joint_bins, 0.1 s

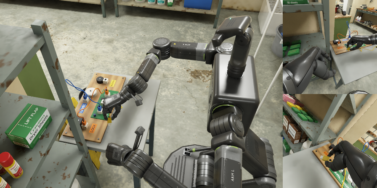R joints 86 11 -87 93 37 -58 68, 537 137 951, 21 24 -95, 85 44 30, 6, tips 16 31 124, 16 59 125, 6 44 67, -10 41 60, -21 40 54. L joints 136 94 -121 116 106 -54 32, 416 330 1036, 0 -57 -82, -100 1 0, 23, tips 15 -20 124, 15 -73 126, 6 -43 74, -10 -40 66, -21 -39 59. Torso joints 262. Base. Camera 219 808 1910, 15 -66 -74, -98 -22 -1

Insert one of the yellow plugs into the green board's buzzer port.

135 133 121 132 128 135 110 0 128 128 128 128 128 128 128 128 128 128 128 128 128 128 128 128 128 128 128 128 128 128 61 128 128 128 128 128 128 128 128 128 128 128 128 128 128 128 128 128 128 128
